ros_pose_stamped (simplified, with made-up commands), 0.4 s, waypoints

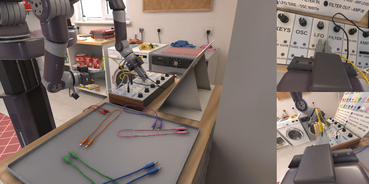R 353 -70 1023, 56 82 -10, 82 -57 -1, 2. L 529 119 935, 60 -25 -76, -38 -92 0, 10. Base. Camera 655 -825 1286, -16 89 -42, 99 16 -3
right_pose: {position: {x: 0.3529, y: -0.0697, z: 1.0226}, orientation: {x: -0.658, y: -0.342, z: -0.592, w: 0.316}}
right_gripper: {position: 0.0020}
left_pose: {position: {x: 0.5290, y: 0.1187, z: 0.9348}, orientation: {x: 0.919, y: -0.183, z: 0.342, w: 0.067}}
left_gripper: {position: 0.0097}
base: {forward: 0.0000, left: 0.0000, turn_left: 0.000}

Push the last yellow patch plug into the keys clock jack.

right_pose: {position: {x: 0.3525, y: -0.0698, z: 1.0227}, orientation: {x: -0.658, y: -0.342, z: -0.592, w: 0.316}}
right_gripper: {position: 0.0000}
left_pose: {position: {x: 0.5285, y: 0.1186, z: 0.9302}, orientation: {x: 0.919, y: -0.183, z: 0.342, w: 0.067}}
left_gripper: {position: 0.0000}
base: {forward: 0.0000, left: 0.0001, turn_left: 0.000}
